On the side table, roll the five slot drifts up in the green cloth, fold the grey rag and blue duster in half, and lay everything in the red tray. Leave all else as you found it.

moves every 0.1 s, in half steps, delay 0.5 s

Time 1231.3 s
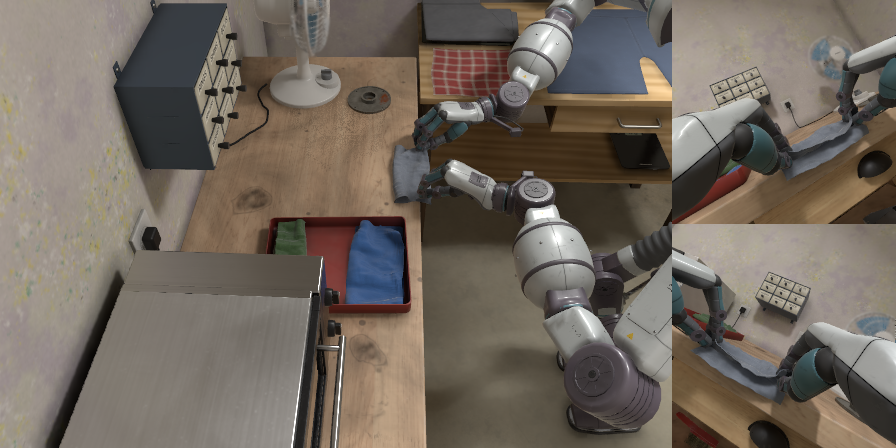C548 R543752548430568477432427492000t521553651i530568654m506565652e667694647 L543751508435567534565573480000t521451654i529434655m506440654e601729367

L498498499t500533501i499471500m500473501
L500496500t500522500m501483500
L502494501502500501500m500492499e496496501
L502494501503500503500i500499500e498498501
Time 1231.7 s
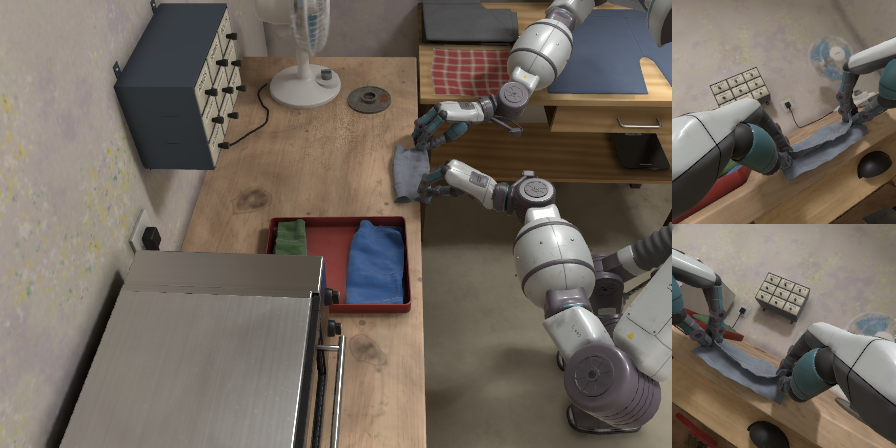C548 R543751548430567477432427492000t521553651i530568654m506565652e667694647 L543750508435567534565573480000t522451654i531433655m506437654e601729367

L504494501501500504500t499500500m500498500e502502501
L510496501501500504500e506506502
L514494502501500504500t500499500e506506502
L516496502501500504500e508506502
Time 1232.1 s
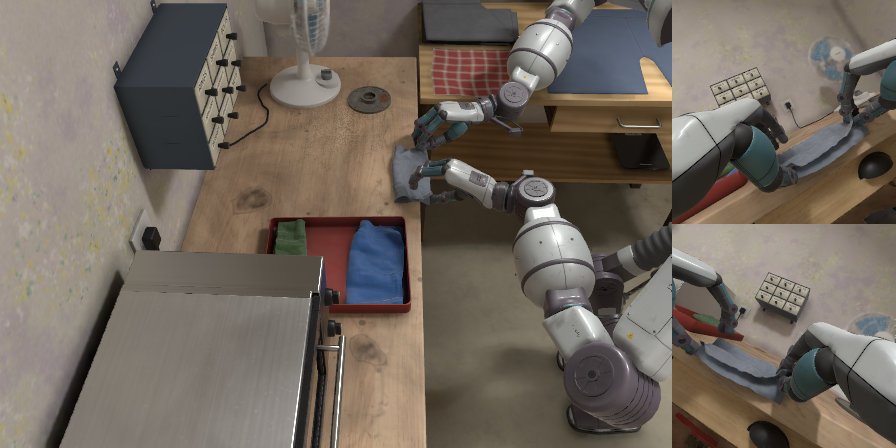C548 R543751548430567477432427492000t521553651i530568654m506565652e667694647 L543749508435567534565573480056t522481654i529403655m506405655e601729367

L516496500503500505500e508506500
L517502498503500505500
L515508500501500504500
L510514503501500504500
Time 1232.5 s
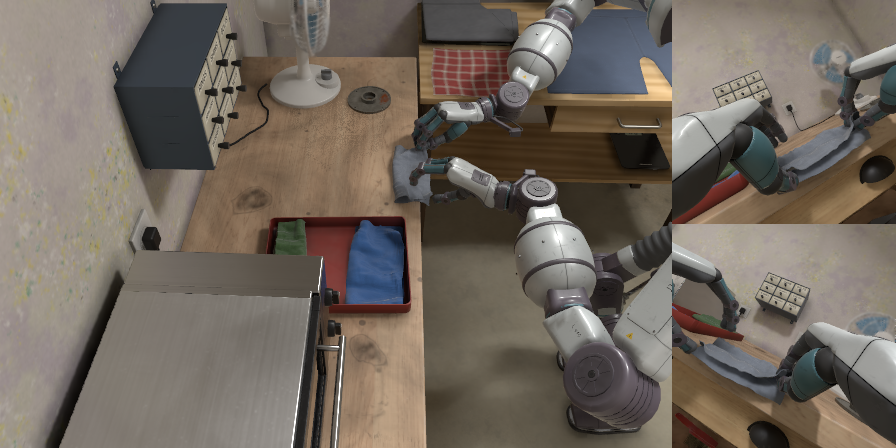C548 R543751548430567477432427492000t521553651i530568654m506565652e667694647 L544748508433565535563575481059t521482653i529403655m506402655e601729367

L503520503501500504500
L501522502500500506500
L499522502501500504500
L498524501501500504500e505506504
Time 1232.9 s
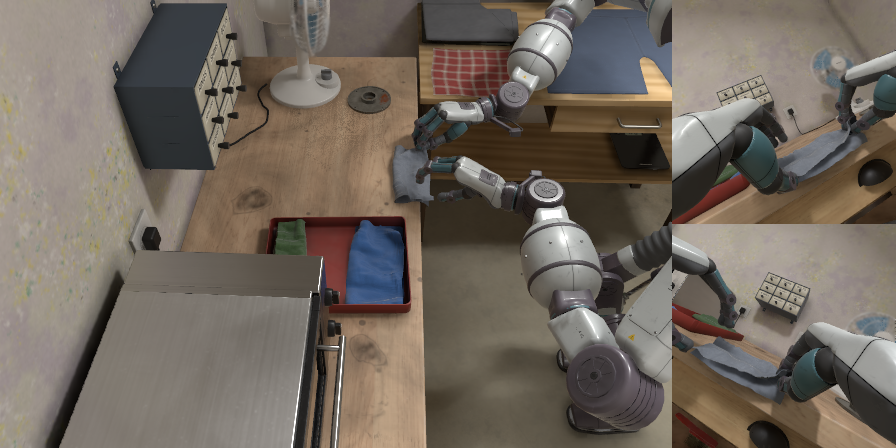C548 R543752548430568477432427492000t521553651i530568654m506565652e667694647 L548748508430562536560578482059t521481653i529403655m506402655e603731366

L496520501501500504500e503504503
L498516501503500505500e503506503
L498514499503500505500
L498510499501500504500
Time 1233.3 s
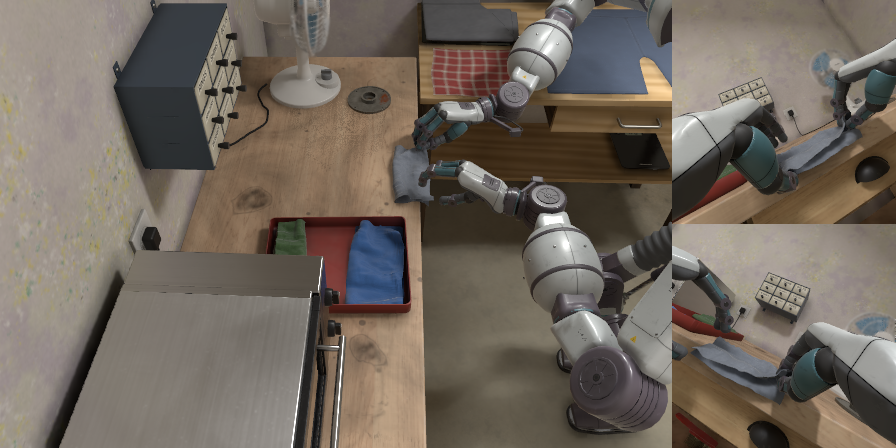C548 R543752548430568477432427492000t521553651i530568654m506565652e667694647 L549752509428559536557580483059t521481653i529403655m506402655e606734367

L498504501
L498502501
hold
hold
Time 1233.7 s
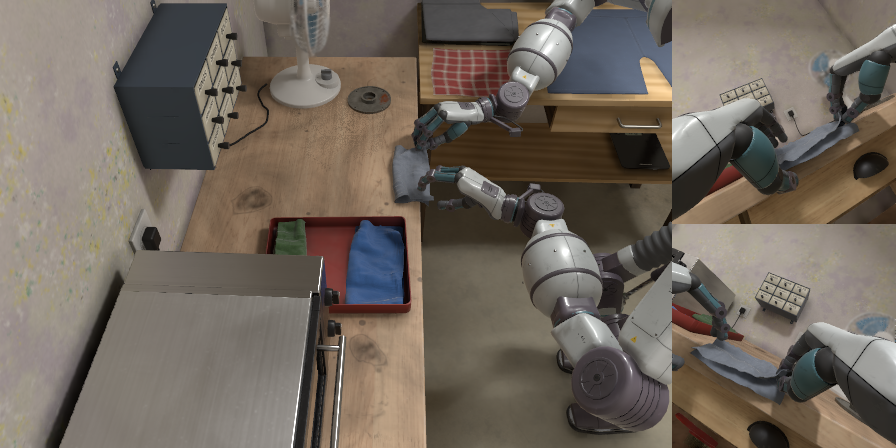C548 R543752548430568477432427492000t521553651i530568654m506565652e667694647 L548755509426556537555582484059t521481653i529403655m506402655e606735368

hold
L498502499501500502500
L494504500
L491506502501500504500
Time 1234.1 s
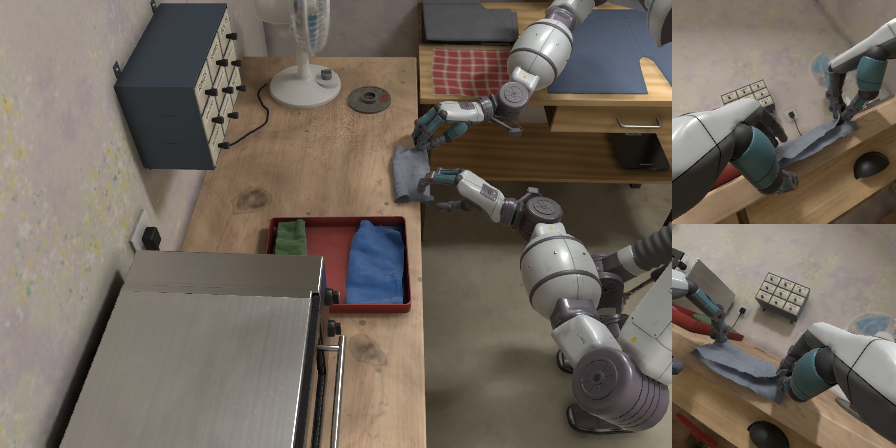C548 R543751548430567477432427492000t521553651i530568654m506565652e667694647 L547756509425555537554583484059t521481653i529403655m506402655e607735368

L489504501502500507500
L490504499502500507500
L490504499
L489502501
L487500501499500502500
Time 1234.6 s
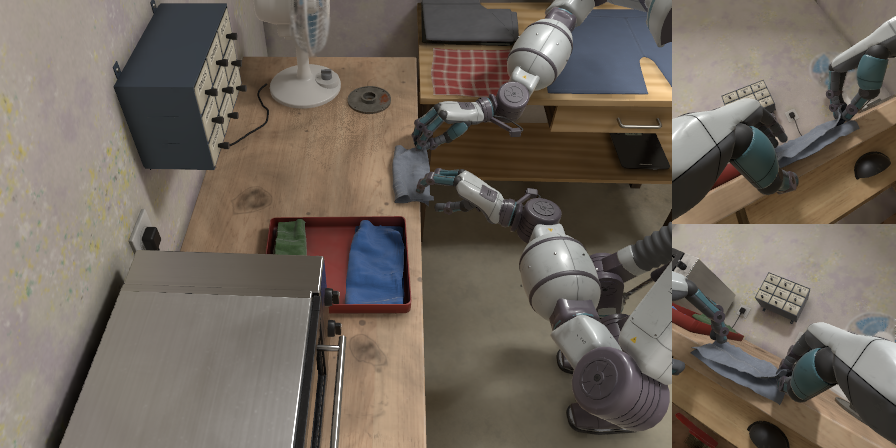C548 R543751548430567477432427492000t521553651i530568654m506565652e667694647 L546757509425554537552584484059t521481653i529403655m506402655e607736368

L487500501
L487500501
L487500501502500501500e491494504
L487500501
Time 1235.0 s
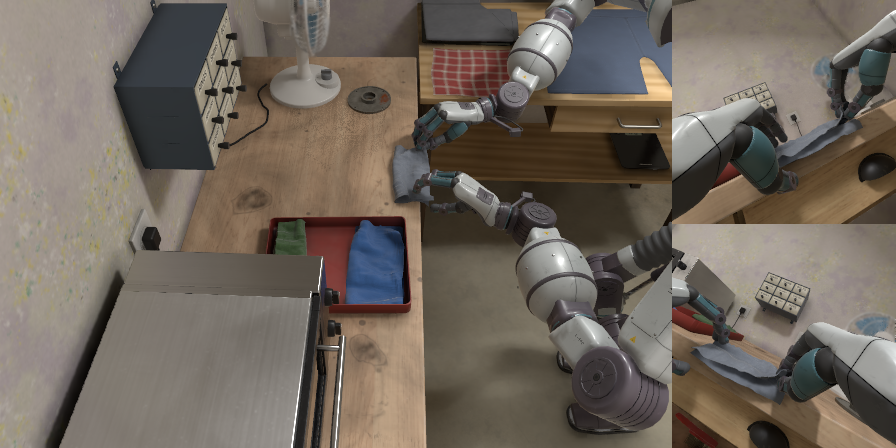C548 R543751548430568477432427492000t521553651i530568654m506565652e667694647 L544758509423551538549586485059t521481653i529403655m506402655e607736369

L489498501501500502500
L492500500
L496500499
hold
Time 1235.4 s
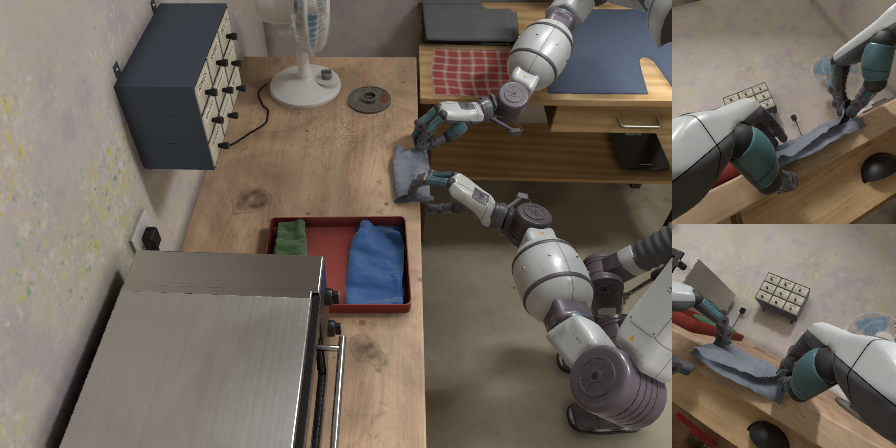C548 R543751548430567477432427492000t521553651i530568654m506565652e667694647 L541757510422550538549586485059t521481653i529403655m506402655e606736370

hold
L498498499498500499500
hold
L498494499
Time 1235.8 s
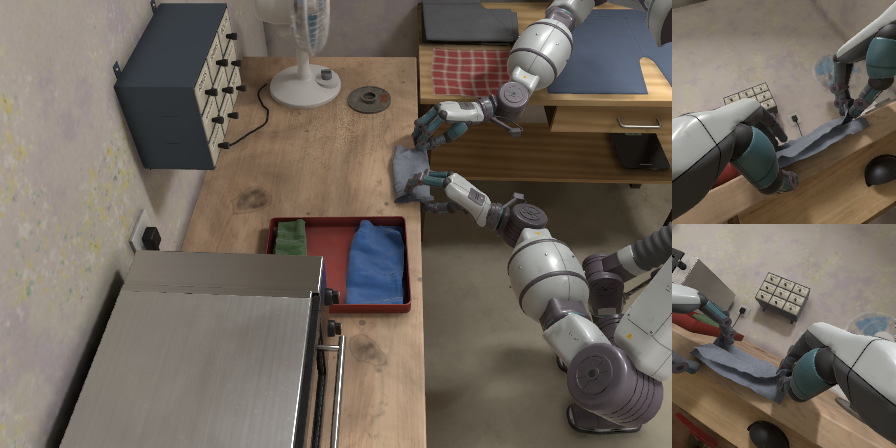C548 R543752548430567477432427492000t521553651i530568654m506565652e667694647 L539757510422549538548587486059t521481653i529403655m506402655e605735370

L500492500
L502490501
L504492501
L506492500
L506492500
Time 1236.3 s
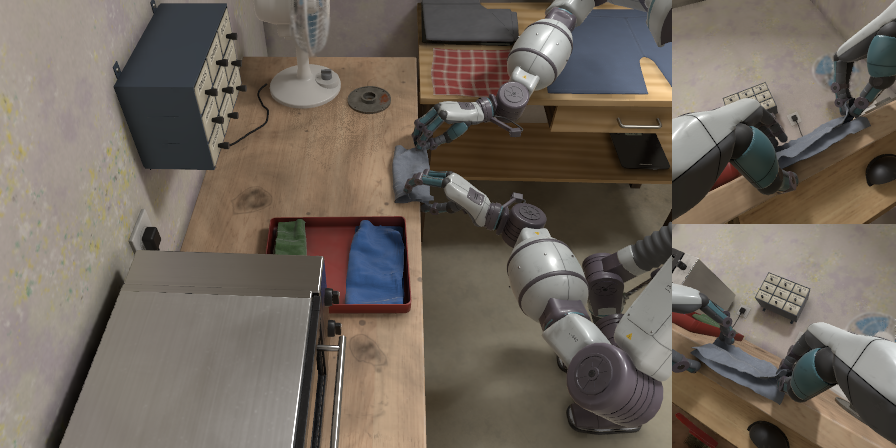C548 R543751548430567477432427492000t521553651i530568654m506565652e667694647 L539757510422550538548587485059t521481653i529403655m506402655e605735370

L502490499
L500490500
L498490501
L498490501
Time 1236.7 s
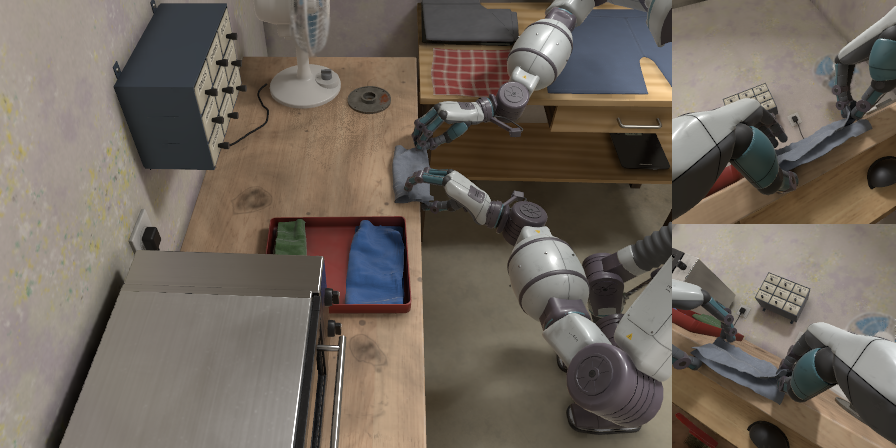C548 R543751548430567477432427492000t521553651i530568654m506565652e667694647 L540755510422550538548587485059t521481653i529403655m506402655e605735369

L498488501
L498490499
Le492494500
hold
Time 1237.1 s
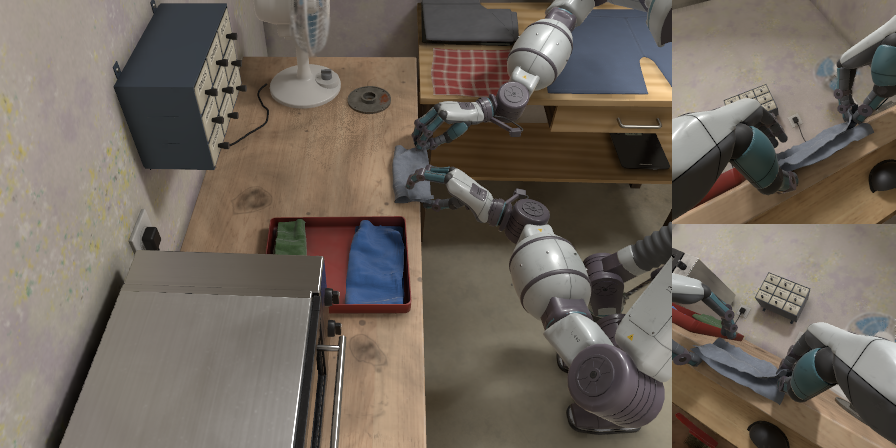C548 R543751548430567477432427492000t521553651i530568654m506565652e667694647 L540753509422550538548587485059t521481653i529403655m506402655e605734369

hold
hold
L499498502t500498500i500502500m500502500
L499496502501500498500t500495500i500505500m500505500
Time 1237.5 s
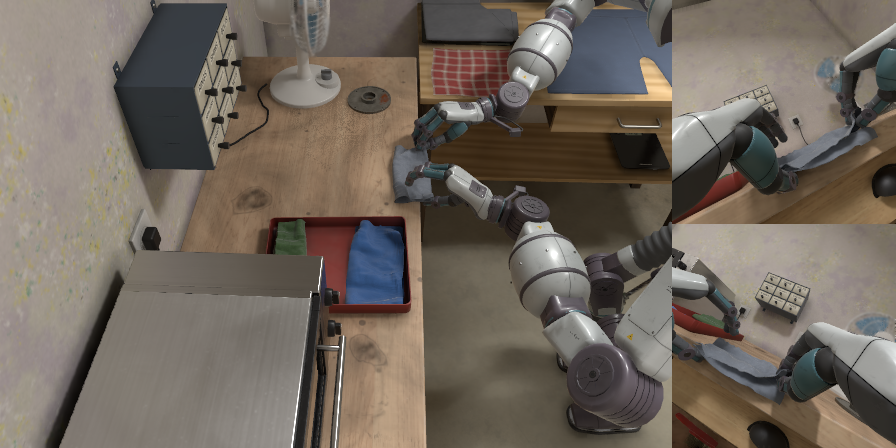C548 R543751548430567477432427492000t521553651i530568654m506565652e667694647 L540751510422549538548587485059t521481653i529403655m506402655e604733369

L498494501i501505500m500505500
L498496499499500496500t500495500i501506500m500505500
L500498500497500495500t500496500i500506500m500505500
L500500500497500495500t500496500i500506500m500505500
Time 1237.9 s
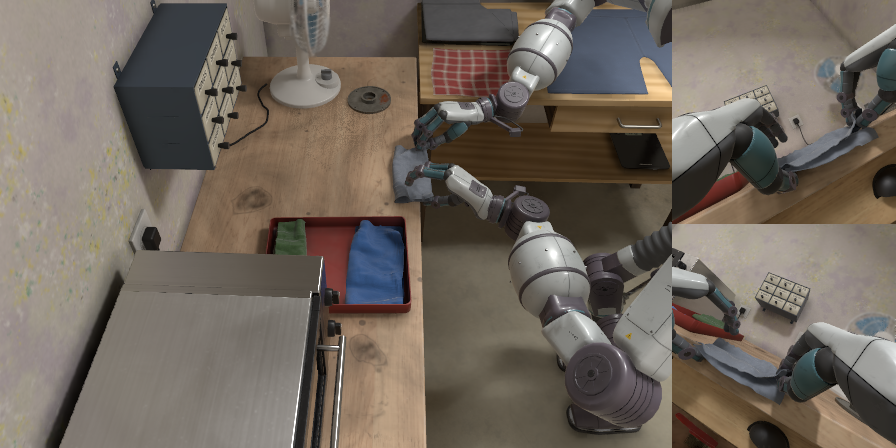C548 R543751548430567477432427492000t521553651i530568654m506565652e667694647 L540751510422549538548587485058t521481653i529403655m506403655e603733369

L502500501499500496500t500496500i500506500m500505500
L502500501499500496500t500496500i500506500m500505500
L502502499499500496500t500495500i500506500m500505500
L502500499499500496500t500495500i500506500m500505500
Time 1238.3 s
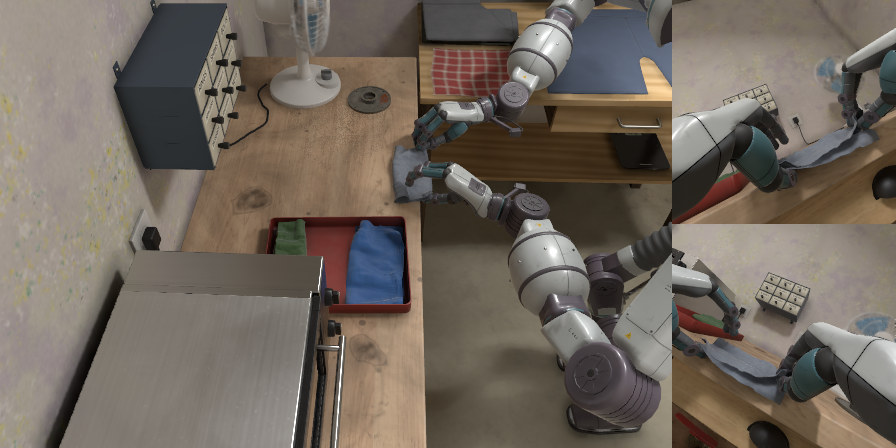C548 R543751548430567477432427492000t521553651i530568654m506565652e667694647 L539750510423552538550585485045t522475653i530411655m506409655e603733369

L502502499499500496500t500495500i500506500m500505500
L502502501499500496500t500495500i500506500m500506500
L502502501499500496500t500495500i500506500m500506500
L502500501497500495500t500495500i500506500m500506500
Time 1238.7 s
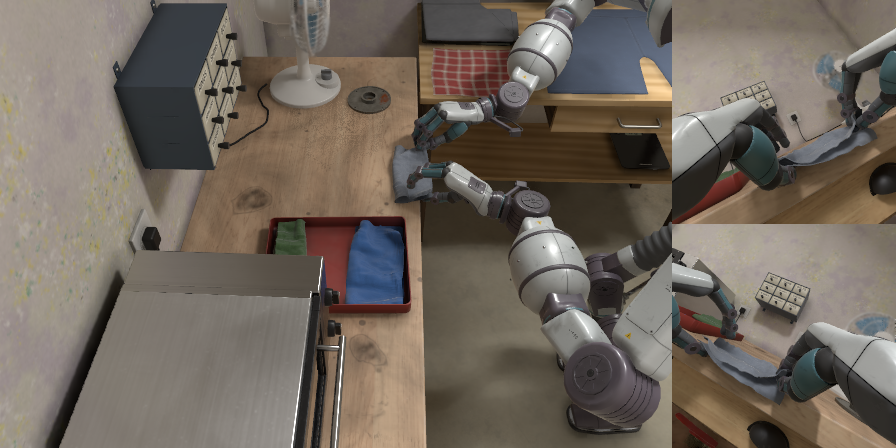C548 R543751548430567477432427492000t521553651i530568654m506565652e667694647 L540751510425555537553583484034t522470653i530418655m506416655e603732369

L502500499497500495500t499494500i500506500m500506500
L502500499499500496500t499494500i500507500m500506500
L502500499499500496500t500494500i500507500m500506500
L502500499499500496500t500494499i500507499m500506499
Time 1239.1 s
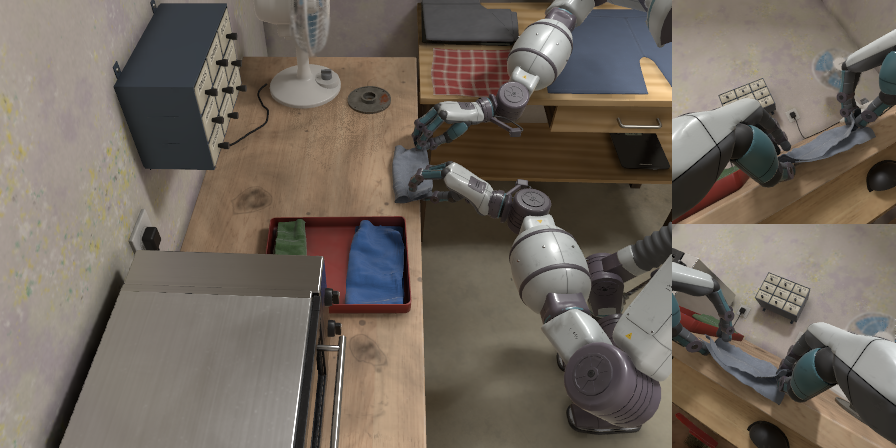C548 R543752548430567477432427492000t521553651i530568654m506565652e667694647 L540751510427557537555582484020t522464654i530425655m506423655e602732368

L502502499499500496500t500494500i500506499m500506500
L504502499499500496500t500495500i500504499m500505500
L502502499497500495500t500494500m500505500
L502502499497500495500t500492499m500504499
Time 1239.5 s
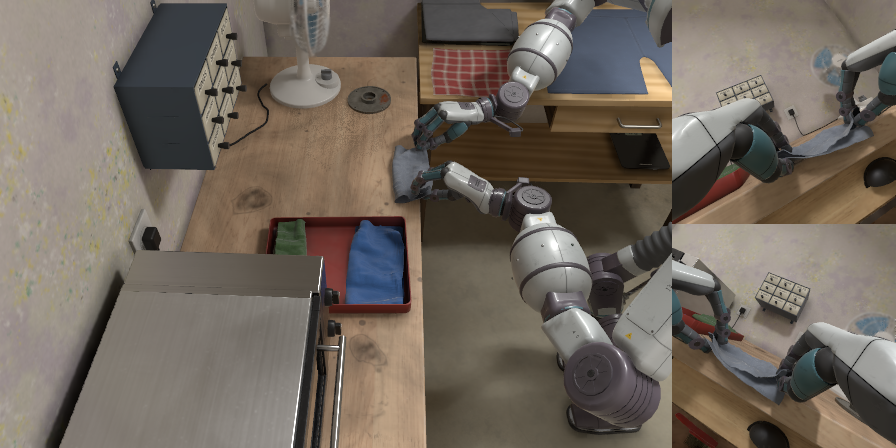C548 R543751548430567477432427492000t521553651i530568654m506565652e667694647 L541751509429560536558579482006t521457654i530433655m506430655e602732368

L502502499t500492498i499506498m500502499
L504504499t501484495i499512496m500505498
Lt502477491i499518493m501508496
Lt503475490i499519492
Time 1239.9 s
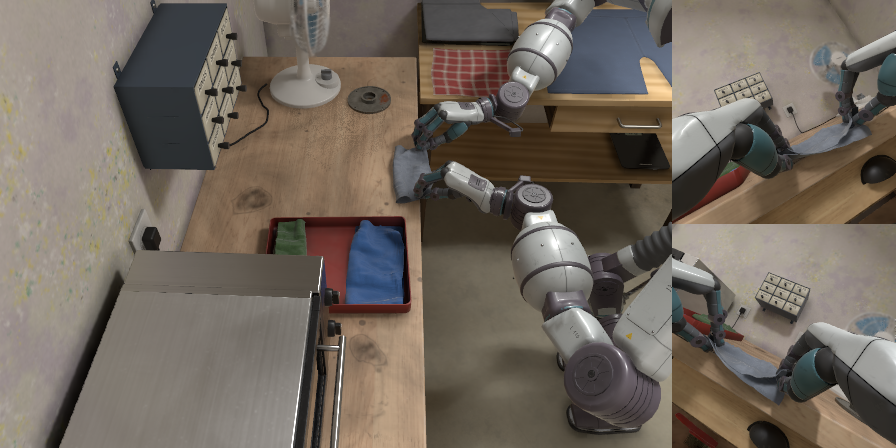C548 R543751548430567477432427492000t521553651i530568654m506565652e667694647 L542752509431563535561577481000t521454654i530436655m506437655e602731368

hold
Li496517493
hold
hold
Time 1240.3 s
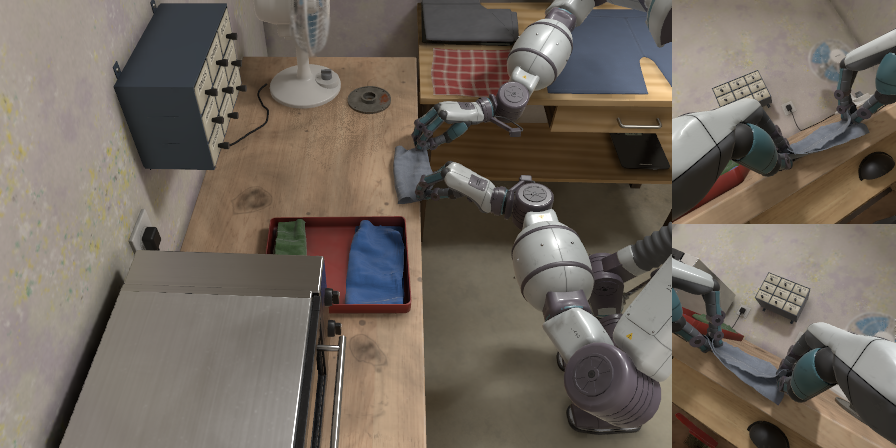C548 R543752548430567477432427492000t521553651i530568654m506565652e667694647 L542752509432564535562576481000t521453654i531436655m506439654e602731368

hold
R502496501502500501500t503515494m500498499
R504492499t502504498i500497498m499506501
R504494499t501482502i500515501m499516502
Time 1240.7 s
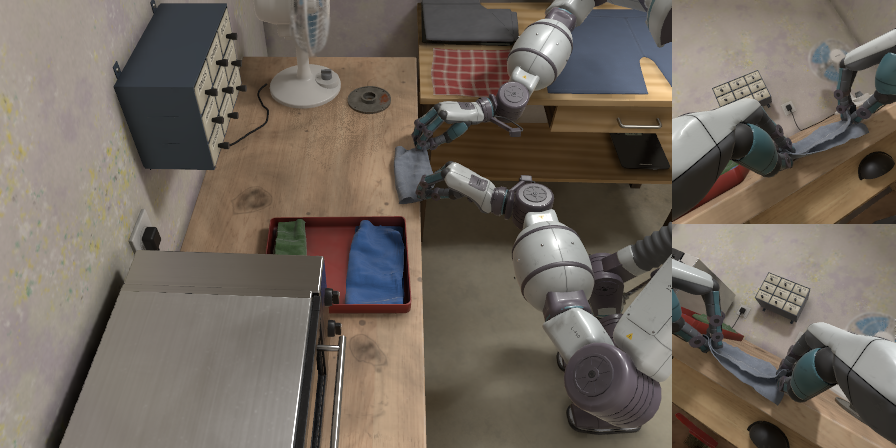C548 R543751548430567477432427492000t521553651i530568654m506565652e667694647 L542752509432564535562576481000t522453654i533438655m506439654e602731368

Rt501468502i500526500m500530502
R500498500t500467502i500523501
R500494500t500481500i500517500m500516500
R500492500i500507500m500506500
R501492498
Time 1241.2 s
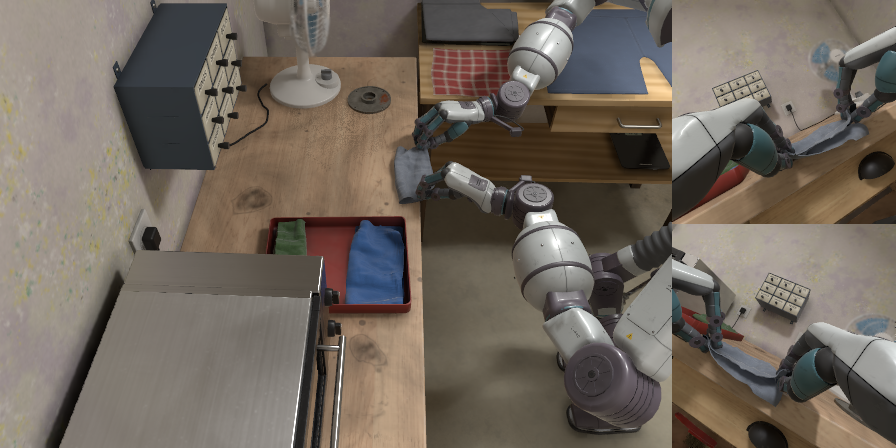C548 R544751548430568477432427491000t520552651i530569654m506568653e667693648 L542752509432564535562576481000t522453654i533438655m506439654e602731368

R505494497
R511494499
R517494498499500502500e503486505
R519492499e505486504
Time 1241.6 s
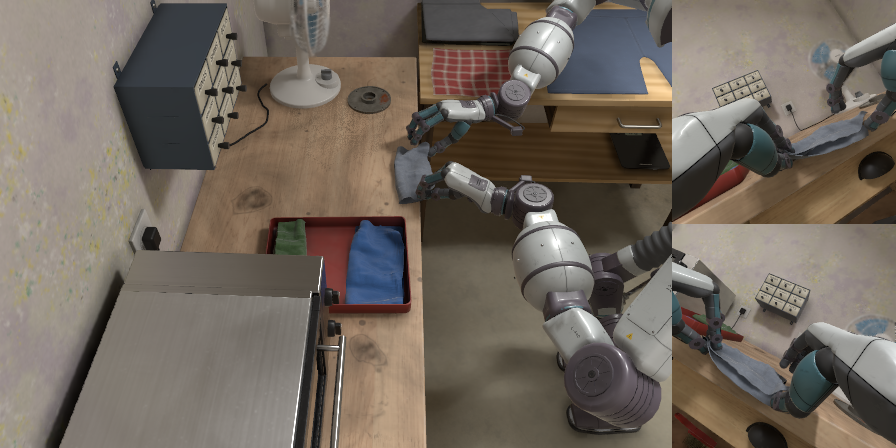C548 R544750548430568477432427491055t521520653i530595655m506596654e667693648 L542752509432564535562576481000t522453654i533438655m506439654e602731368

R521492498 L500498500
R524496494499502502500 L500496500
R525504490499504504500 L500494500
R522510487499504504500 L498492499
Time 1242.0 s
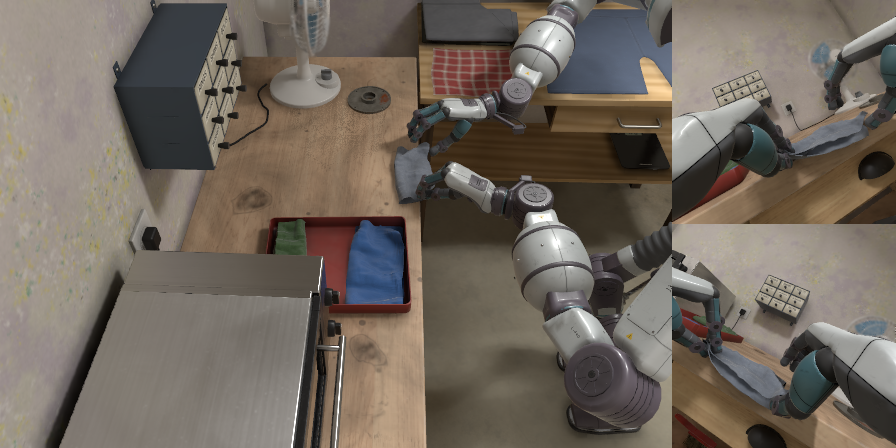C548 R545748548430567477432427491058t521519653i530597655m506597654e668691648 L542752509432564535562576481000t522453654i533438655m506439654e602731368

R513516483501502504500 L498492499e492494500
R504520478501502504500 L498492499
R499526475499504502500 L500492500
R495526472499504502500 L501492498
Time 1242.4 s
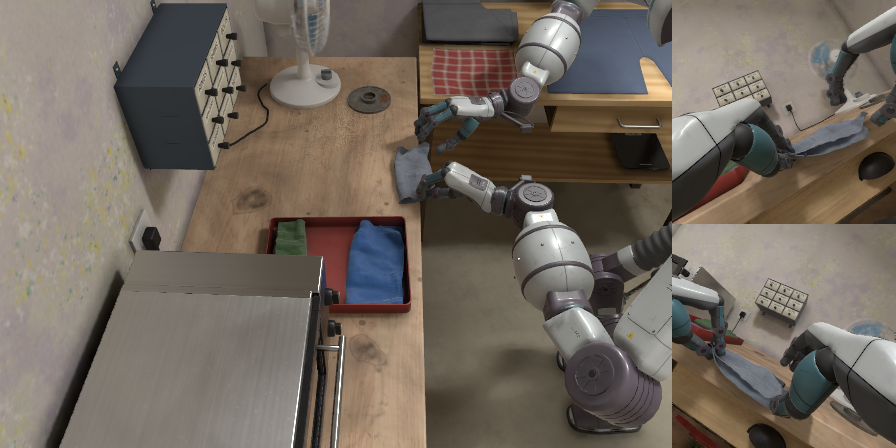C548 R550747547428566478434426492058t521519653i530597655m506597654e670691649 L542752509432564535562576481000t522453654i533438655m506439654e602731368

R493524473499504502500
R492520475499504504500
R490514477e479528484
R488510482502504501500
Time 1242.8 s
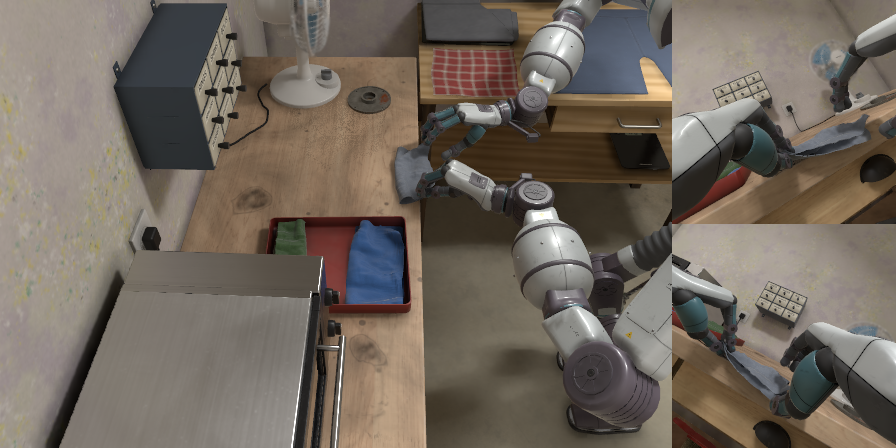C548 R552751543426564479436424494058t521519653i530597655m506597654e669697646 L542750509432564535562576481000t522453654i533438655m506439654e601730367

R485504488
R486500492500504500500
hold
R498500499
